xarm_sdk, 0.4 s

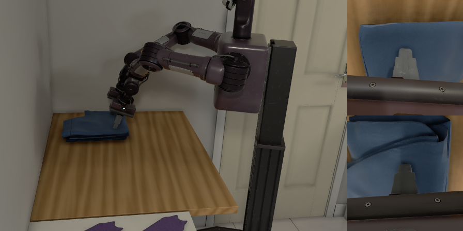R 642 -224 61, 35 4 -94, -88 -32 -34, 0. L 580 -63 62, 35 3 -94, 88 33 34, 0. Base. Camera 76 1598 813, 13 -92 -37, -99 -16 6
right.set_servo_cartesian([642.4, -224.2, 61.0, -159.8, -4.5, -71.9])
right.set_gripper_position(0)
left.set_servo_cartesian([580.2, -63.2, 62.0, 160.2, 4.8, 108.5])
left.set_gripper_position(0)
base.move(0.0, 0.0, 0.0)

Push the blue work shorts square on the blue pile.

right.set_servo_cartesian([643.3, -224.2, 58.1, -159.9, -4.5, -71.8])
left.set_servo_cartesian([581.3, -63.2, 59.1, 160.2, 4.7, 108.5])
